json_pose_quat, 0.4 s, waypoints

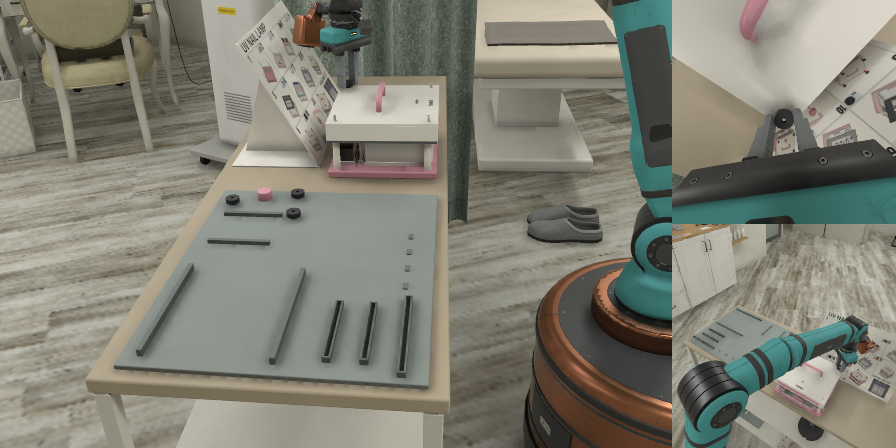R 763 77 137, 0 0 -100, 26 96 0, 26. Camera -36 1363 610, 48 -73 -48, -85 -53 -5
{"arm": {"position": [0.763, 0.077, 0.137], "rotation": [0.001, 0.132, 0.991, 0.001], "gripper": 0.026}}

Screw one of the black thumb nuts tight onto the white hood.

{"arm": {"position": [0.762, 0.077, 0.137], "rotation": [0.001, 0.587, 0.810, 0.002], "gripper": 0.000}}
